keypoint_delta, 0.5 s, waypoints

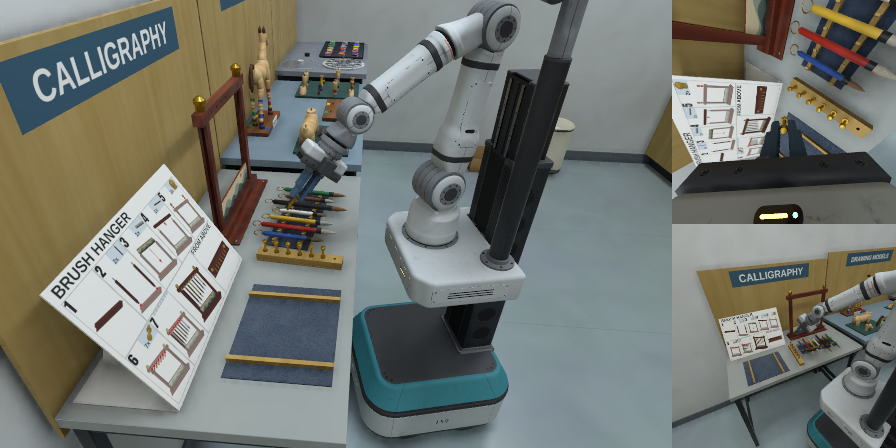R -78 500 864, -57 78 -25, 74 62 26, 11. Base. Camera 687, 1 56 83, 100 -2 0

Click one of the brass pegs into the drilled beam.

R459470550438413526405408527 B500500500
